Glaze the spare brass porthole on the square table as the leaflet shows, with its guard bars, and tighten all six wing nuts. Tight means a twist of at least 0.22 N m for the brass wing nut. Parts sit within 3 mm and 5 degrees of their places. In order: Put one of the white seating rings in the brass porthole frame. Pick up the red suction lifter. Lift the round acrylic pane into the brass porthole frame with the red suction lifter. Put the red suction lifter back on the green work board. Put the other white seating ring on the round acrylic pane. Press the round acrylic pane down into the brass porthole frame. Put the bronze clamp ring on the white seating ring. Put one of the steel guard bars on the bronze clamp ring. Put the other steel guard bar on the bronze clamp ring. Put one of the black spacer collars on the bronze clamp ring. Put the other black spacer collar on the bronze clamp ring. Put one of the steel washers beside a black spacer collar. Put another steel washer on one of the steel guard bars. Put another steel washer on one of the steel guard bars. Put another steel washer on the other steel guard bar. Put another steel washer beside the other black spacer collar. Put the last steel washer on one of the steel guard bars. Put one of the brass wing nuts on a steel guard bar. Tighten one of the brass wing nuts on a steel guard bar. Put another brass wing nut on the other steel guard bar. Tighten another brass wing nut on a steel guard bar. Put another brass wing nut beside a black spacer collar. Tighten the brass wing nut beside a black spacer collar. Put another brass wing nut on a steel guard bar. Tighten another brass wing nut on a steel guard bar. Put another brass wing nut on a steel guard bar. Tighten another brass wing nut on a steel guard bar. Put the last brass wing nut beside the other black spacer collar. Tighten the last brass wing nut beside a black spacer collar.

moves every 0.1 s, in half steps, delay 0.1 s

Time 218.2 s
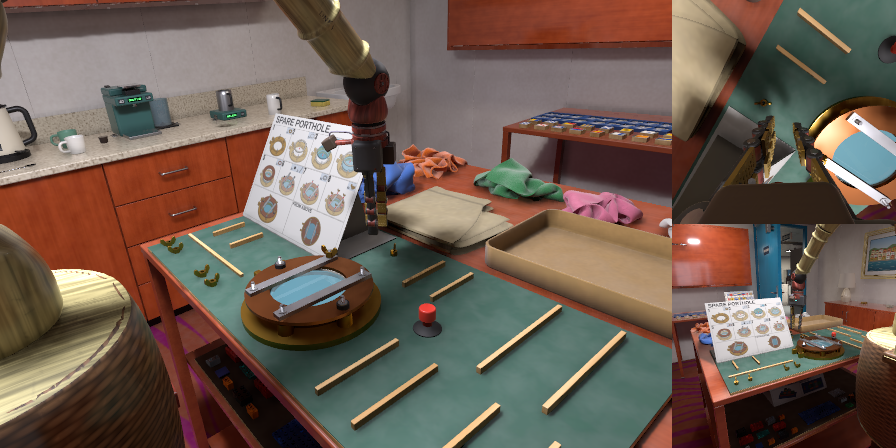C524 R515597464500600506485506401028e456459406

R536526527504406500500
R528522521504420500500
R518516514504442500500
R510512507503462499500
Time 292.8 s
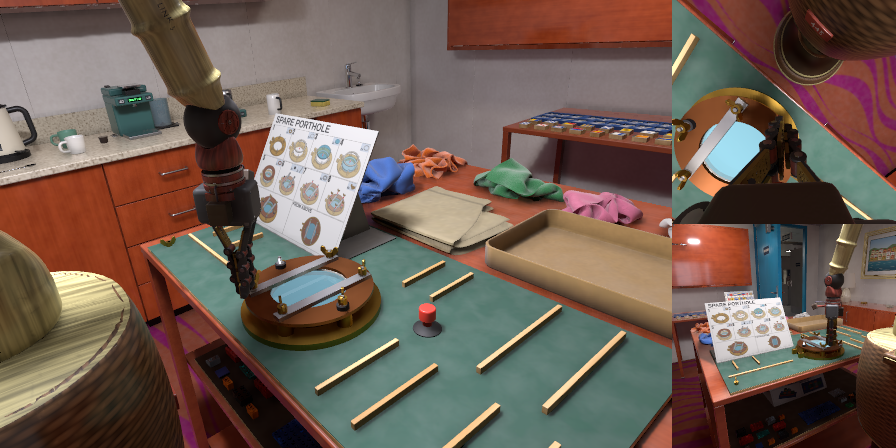C524 R454601417500600500401500515000e425438383

R476496517500464500500
R474496529500456500500
R480498539502454501500
R489498548502454501500
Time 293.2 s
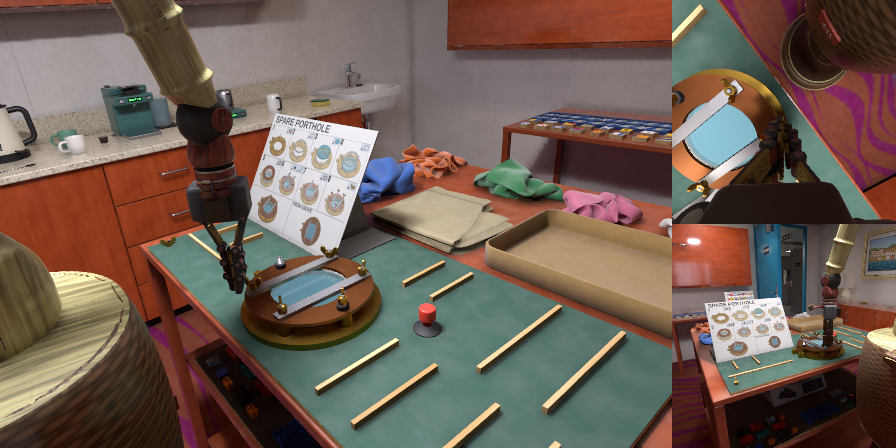C524 R450601422500600499401500485000e422438386

R498498548502456501500
R508498538502456501500
R517496529502456501500
R526496515502456501500
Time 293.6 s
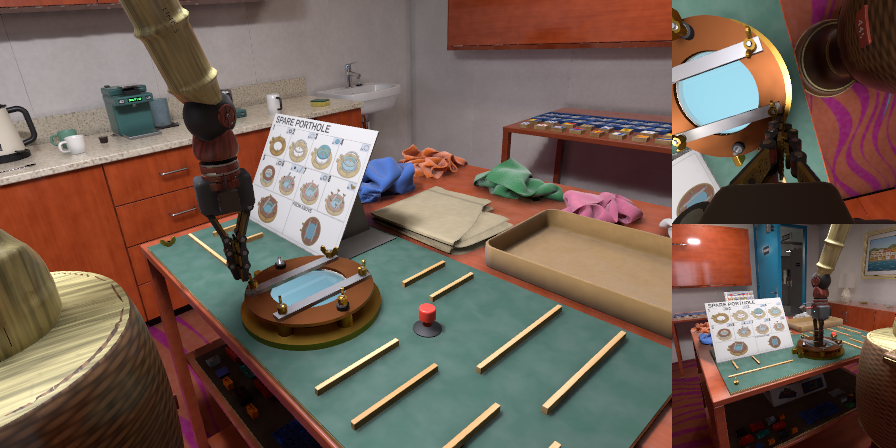C524 R451601431500600499412499453000e423440391

R536496505502456501500
R542498488500456500500
R541498474500456500500
R536496465501456498500
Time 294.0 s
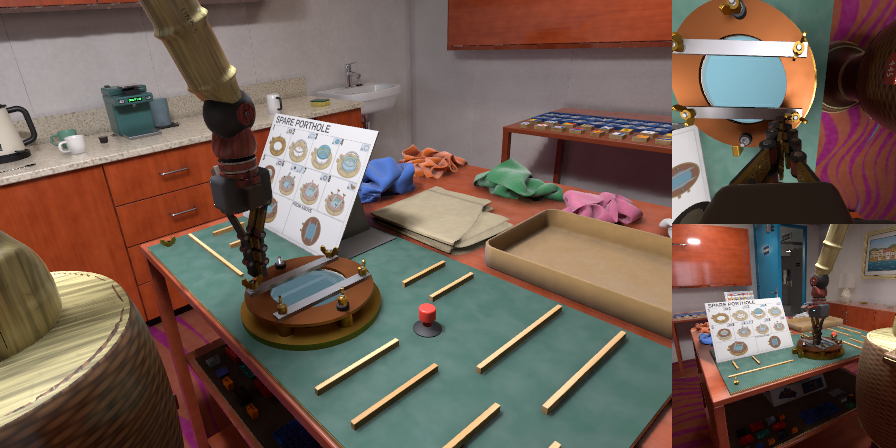C524 R458602431499600499429499430000e427440391

R532496460501454498500
R519498458500454500500
R507498461498456499500
R492498467498456499500
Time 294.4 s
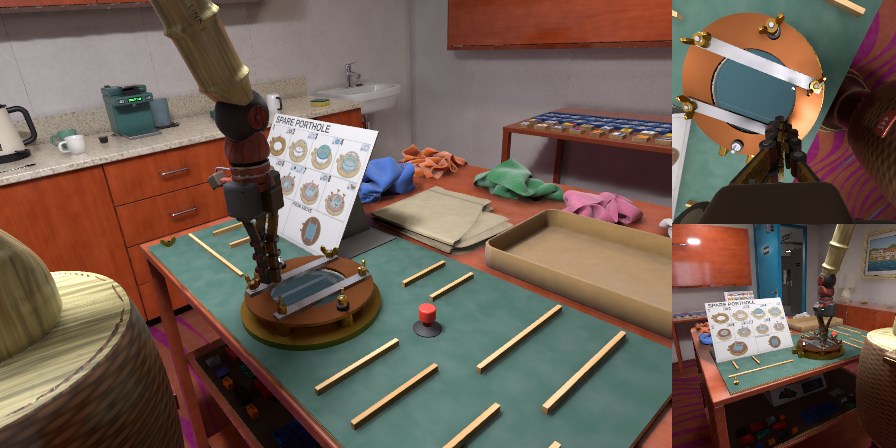C524 R464601422499600500460500408000e430440386

R479496476500456500500
R462498478500456500500
R453498487500456500500
R448498496498456499500
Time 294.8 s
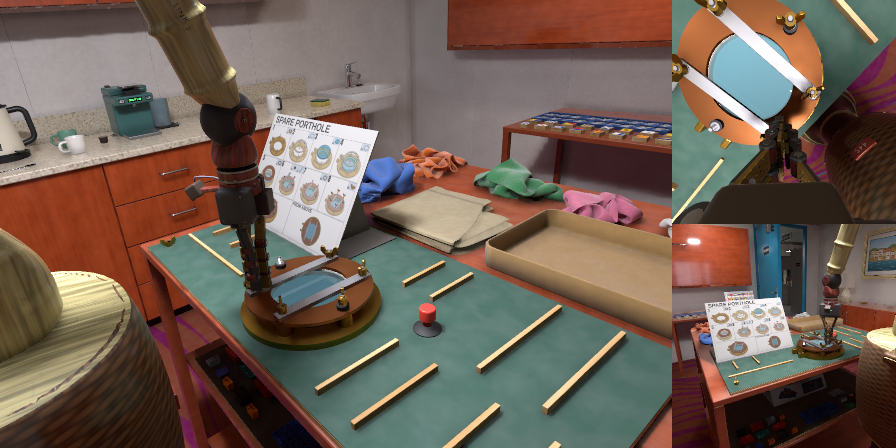C524 R457601418500600500492500400000e426438384

R453498508500456500500
R462498517500454500500
R474498520499456502500
R489498526501456503500
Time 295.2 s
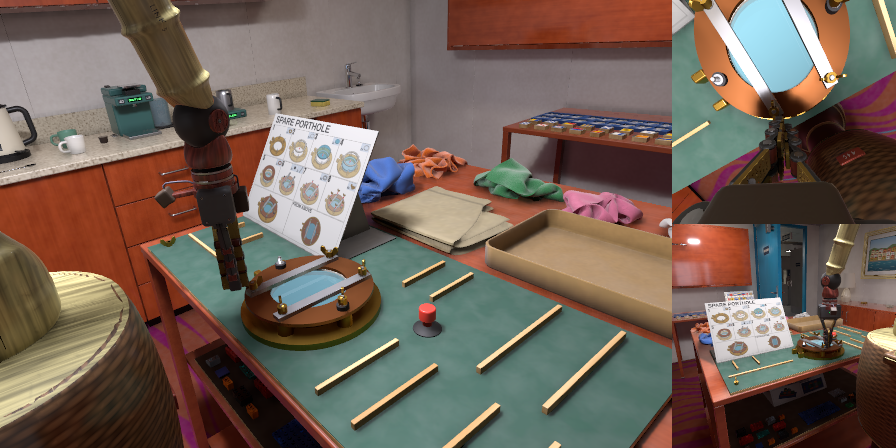C524 R449601421501600499526499403000e422438385

R503498533502456501500
R519496537502456501500
R530496533500456500500
R542496528500456500500
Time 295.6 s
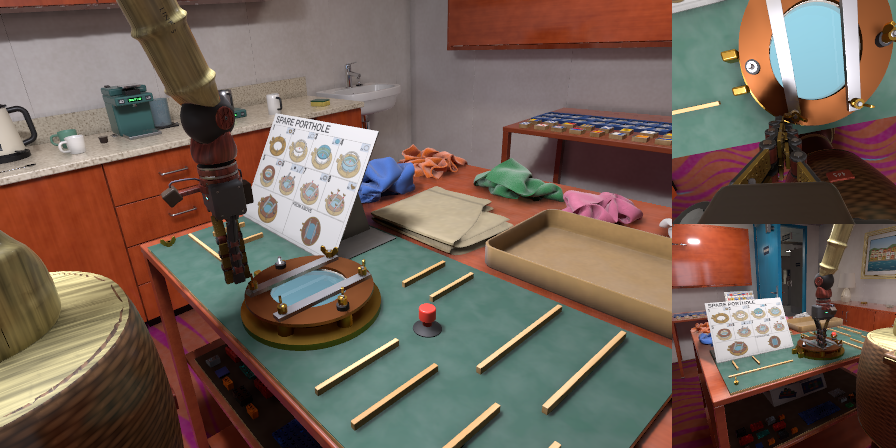C524 R452601429500600499556499417000e424439390

R544498520502456501500
R542498510503456499500
R536498496501456498500
R527496482501456498500
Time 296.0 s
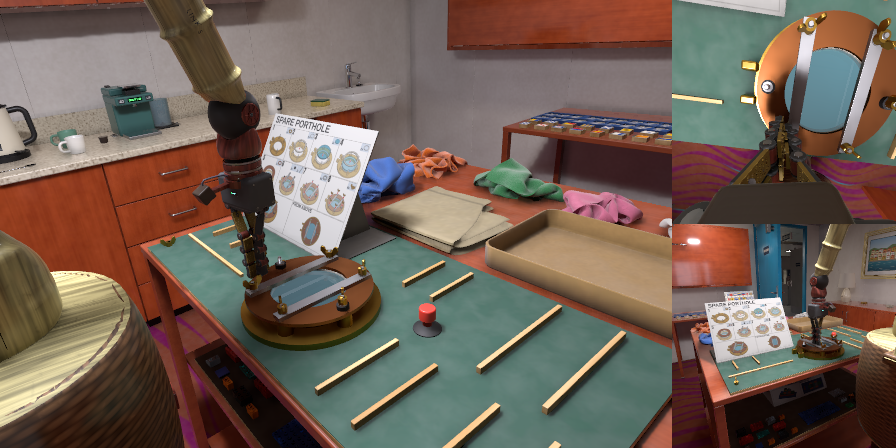C524 R461602432500600500580500440000e429441391

R517496471500456500500
R507496456500456500500
R497498449500456500500
R487498446498456499500
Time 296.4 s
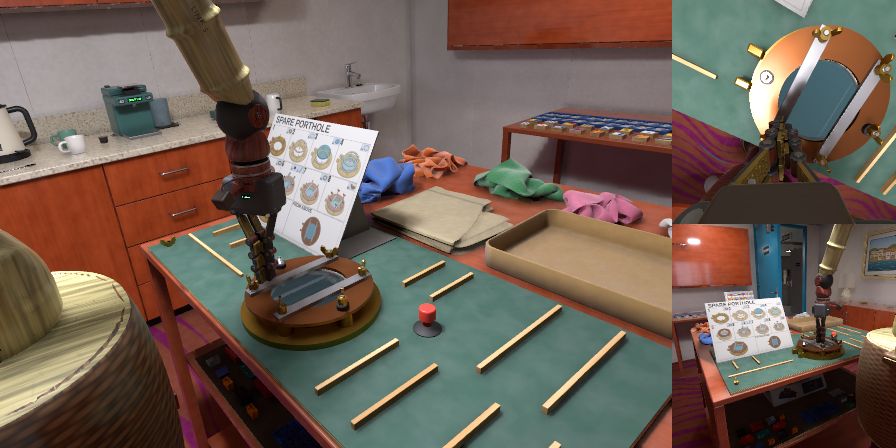C524 R463602424499600500595501469000e430440387

R479498453499456497500
R474498464499456497500
R472498476500456500500
R468498493499456502500
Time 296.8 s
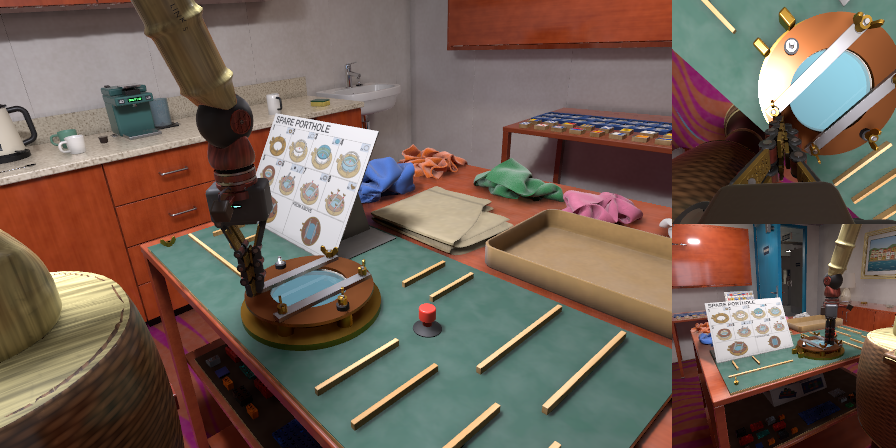C524 R458601417501600501600499502000e427438383

R463500506497454501500
R467498526500454500500
R472498537499456502500
R482498545499456502500
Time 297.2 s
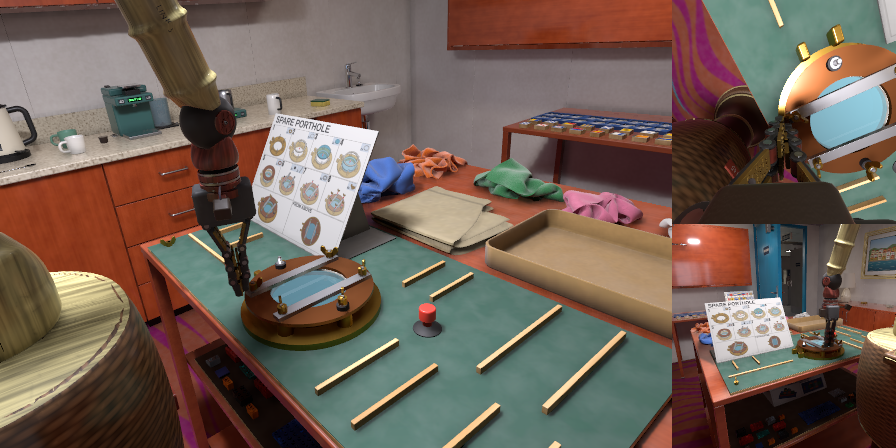C524 R451602422501600500594500535000e424438386

R488498545502456501536
R499496542502456501500
R506496532502460501500
R506496519502476501500
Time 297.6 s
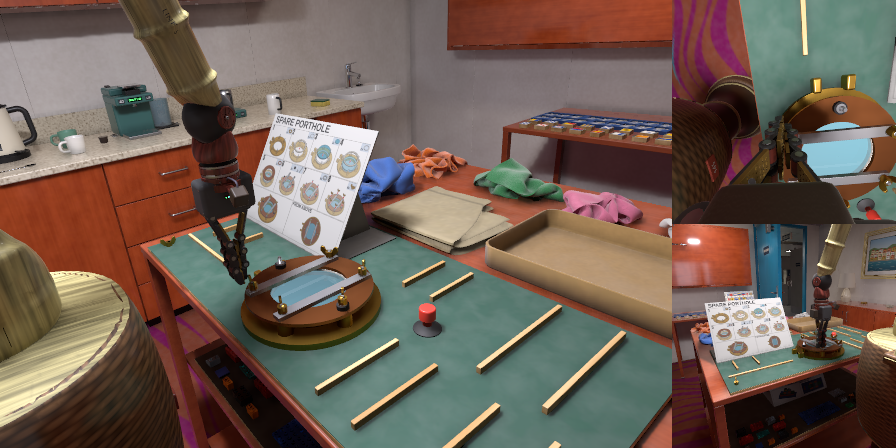C524 R450602430501600499579500561001e423439390

R501498503502492501500
hold
hold
R499496497500500500500
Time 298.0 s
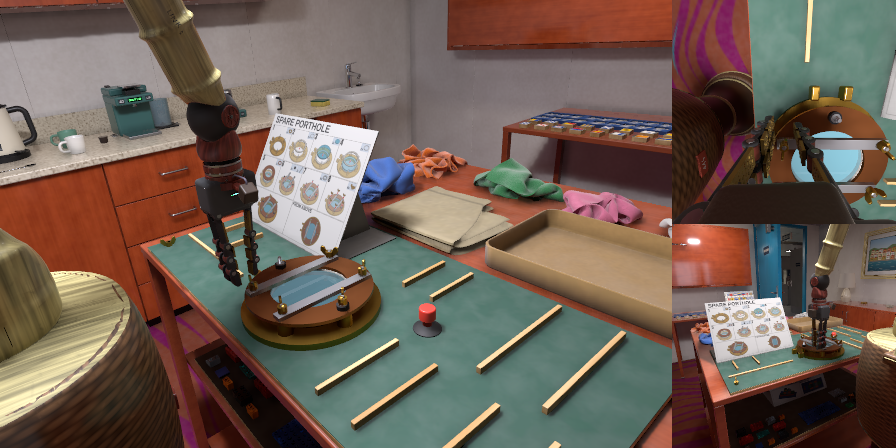C524 R451602432500600500575500566034e424440391

hold
R501498498
hold
hold
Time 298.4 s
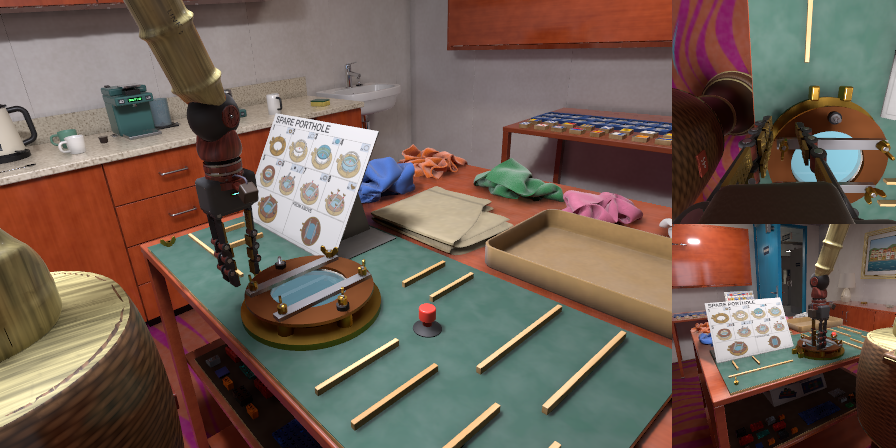C524 R451602432500600500575500566036e424440391

R508498484500510500500
R518502473500518500500
R523504469500522500500
R522506471501522498464
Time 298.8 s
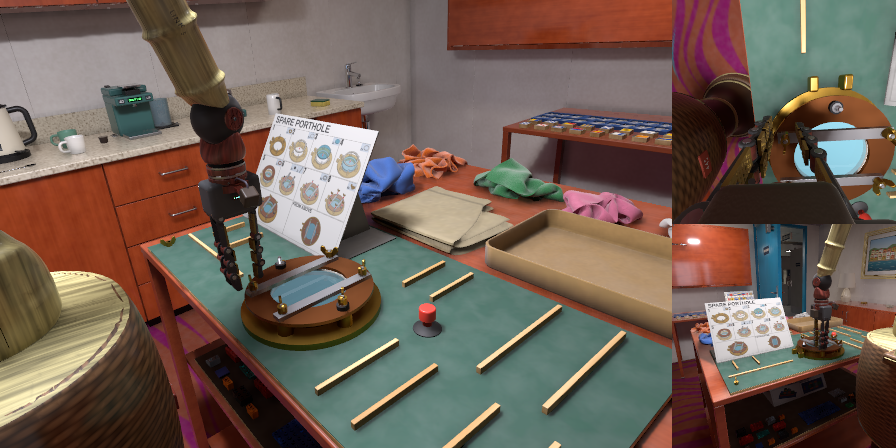C524 R454603428500600500582500558036e426440390

R515504479501518498500
R508500488500516500500
R503498495500528500500
R499498497500550500500
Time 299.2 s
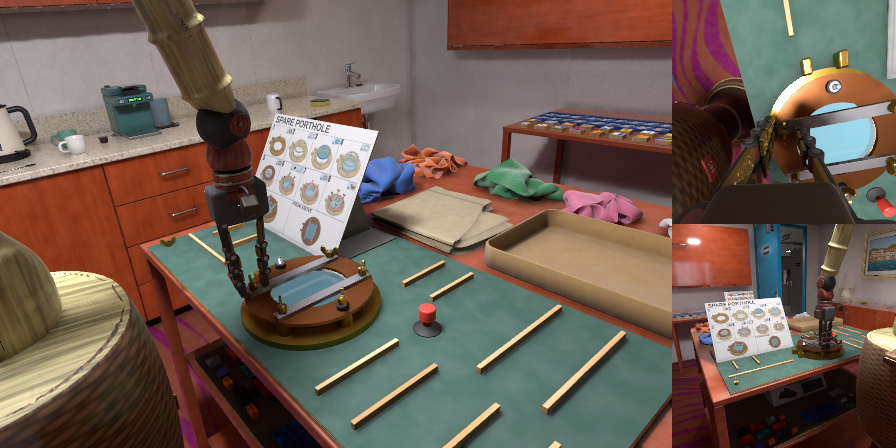C524 R456604425500600500588500547028e427440389

R499498497500578500500
R499496497500600500500
R497496496500608500500
R497496496500610500500
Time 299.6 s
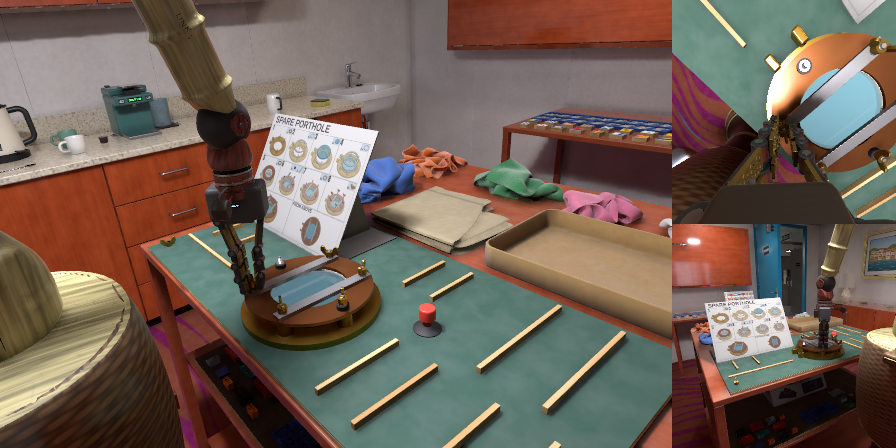C524 R456604425500600500597500477013e427441389

R497496496500612500500
R497496496502612501500
R497496496502612501500
R497496496502612501500
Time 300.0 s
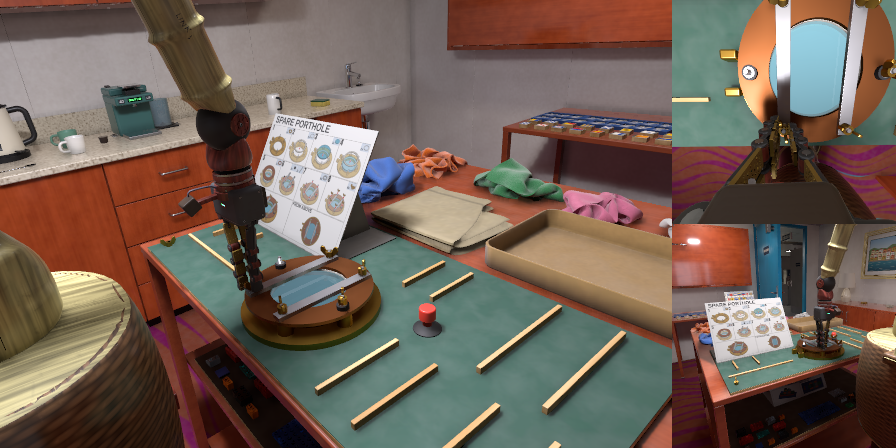C524 R456604425501600500548499412013e427441389

R497496496502612501500
R499496497502612501500
R499496497502612501500
R498496499502614501500
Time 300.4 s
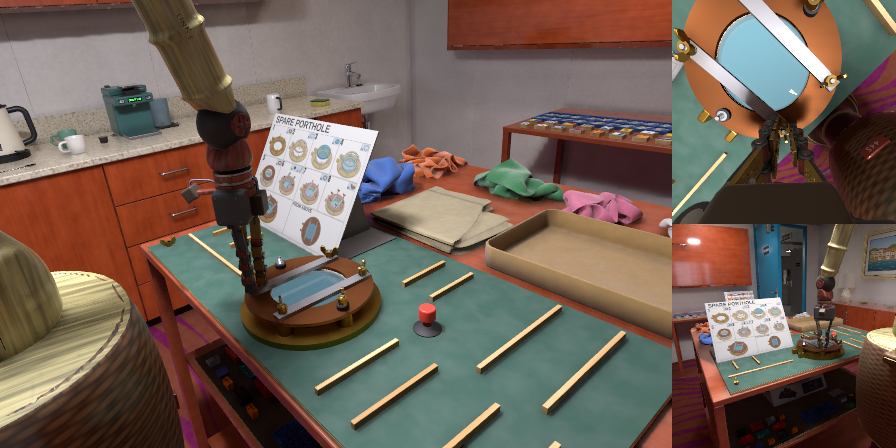C524 R456604425500600499468499405013e427441389

R499496497502614501500
R499496497502614501500
R499496497503614499500
R499496497501608498500
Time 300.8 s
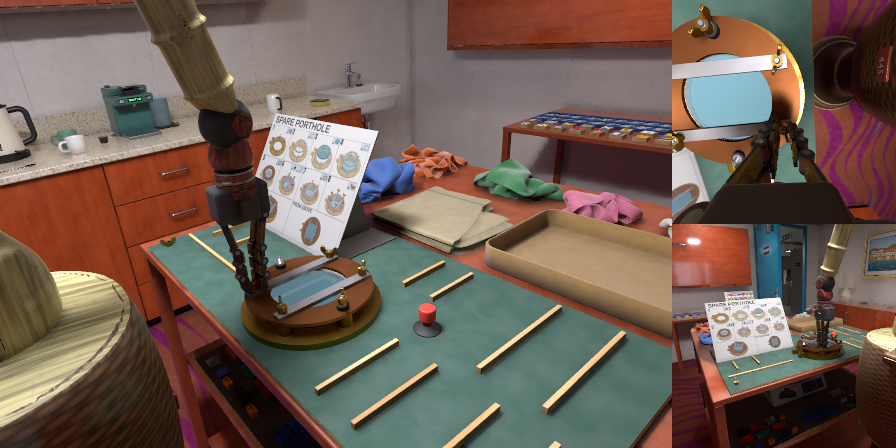C524 R456604425499600499408499460014e428441389

R498496495501570498500
hold
hold
hold
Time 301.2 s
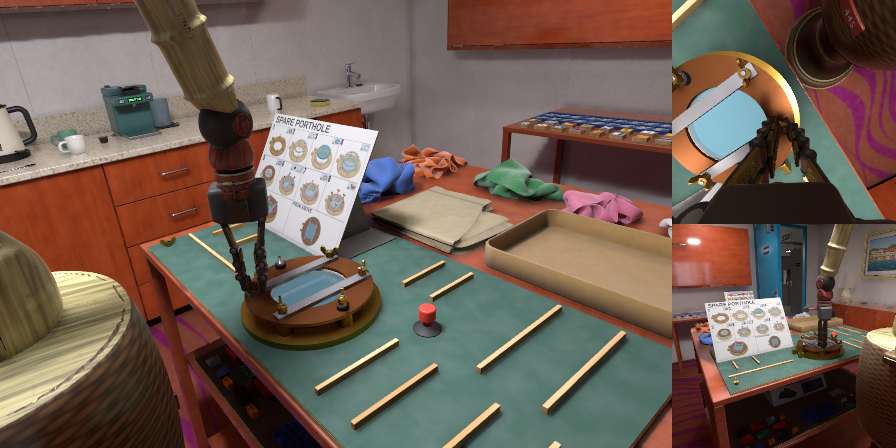C524 R456604425500600500401500488017e428441389

R496496495500504500514
hold
hold
hold
hold
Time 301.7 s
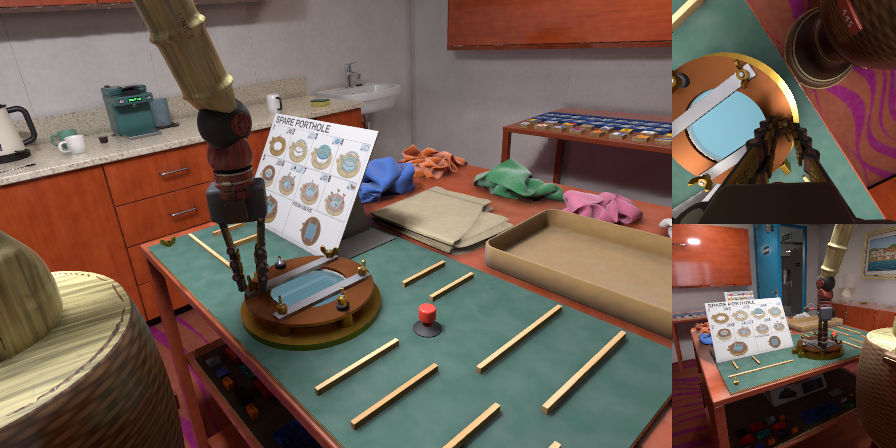C524 R456604425500600500401500489030e427441389

hold
hold
hold
hold
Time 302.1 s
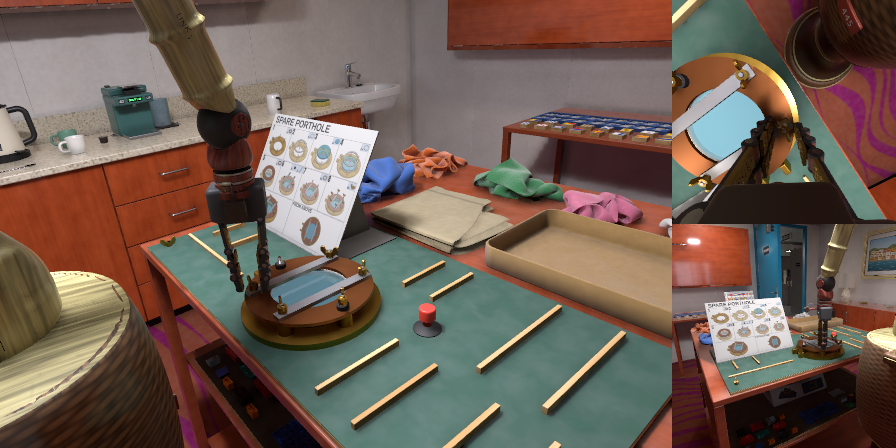C524 R456604425500600500401500490031e427441389

R499488497
R499478497
R497468501500498500500
R489460508500492500496
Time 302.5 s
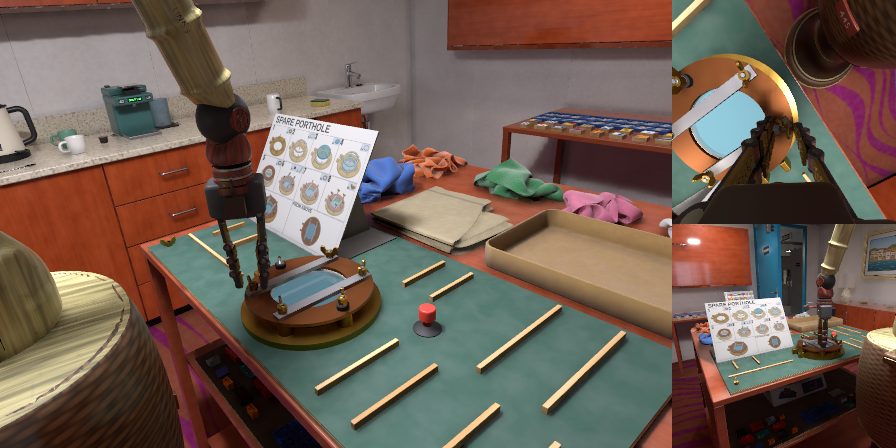C524 R456600425500600500401500489031e425438387

R477456522500482500500
R462458539500472500500
R448468559500458500500
R433478574501448503500
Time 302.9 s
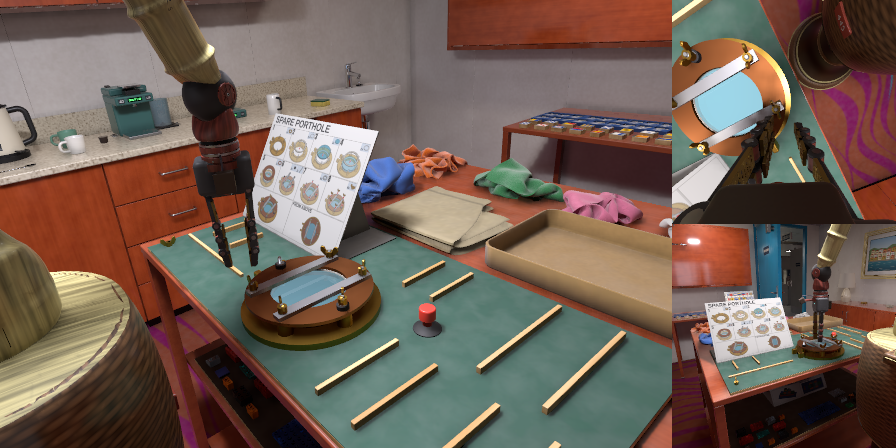C524 R448592434501600499405501469029e418435386

R426486583501442503500
R422492586501438503500
R420498587501438503500
R420500587501438503500
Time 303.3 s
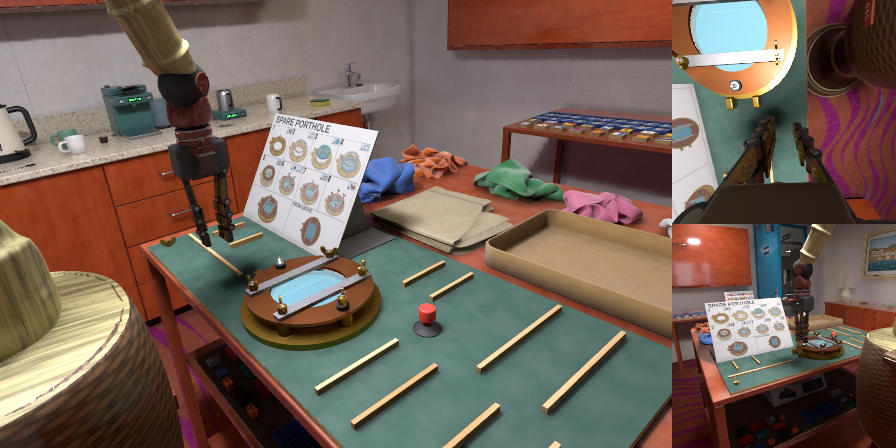C524 R434591450501600499424500435027e414436392

R420502587501438503500
R421504588503438504500
R421508588503438504500
R421510588503438504500
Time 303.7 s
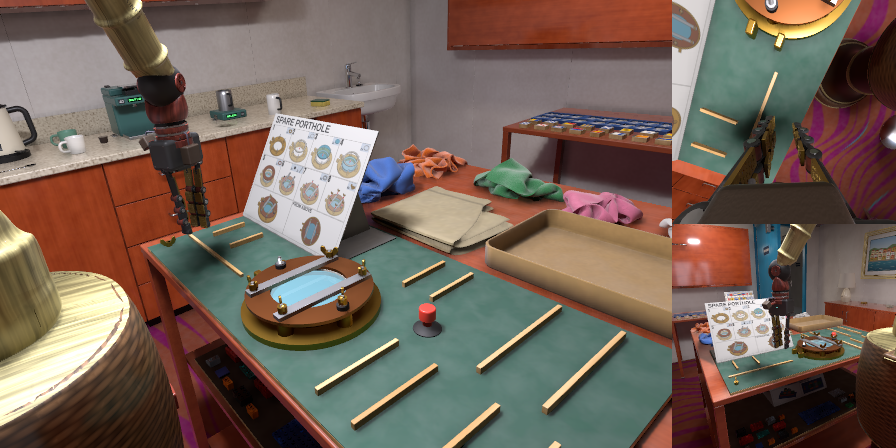C524 R415592473501600499467499406027e405442407

R420514587502438501500
R422518586502438501500
R424526582501438503500
R428532580503438504500
